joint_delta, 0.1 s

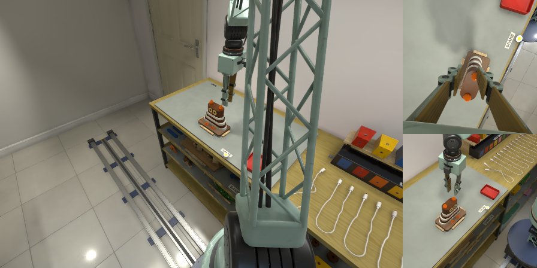R joints 44 29 107 0 43 124, 541 -501 218, 0 0 -100, -20 98 0, 37. Torso joints 92. Camera 40 153 727, 53 -50 -68, -68 -73 0

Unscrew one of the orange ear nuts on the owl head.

R488499501500501690500
